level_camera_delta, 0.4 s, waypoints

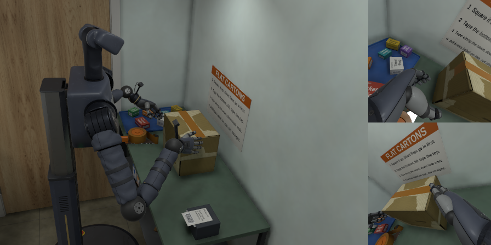R 53 907 1397, -33 48 81, 94 12 31, 30, tips 56 104 74, 26 143 97, 5 153 102, -18 145 97, -40 124 84. L -85 985 1756, 54 53 -65, -62 -27 -73, 80, tips 15 1 125, 21 -94 126, 4 -95 126, -12 -96 122, -28 -96 107. Base. Camera 1153, 4 50 87, 100 -8 0

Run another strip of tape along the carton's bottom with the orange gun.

R476458541468491474499t501500500i500500500m500500500r500499501l500500501 L497524500531477536501t500501500i500500500m500500500r500501500l500500500
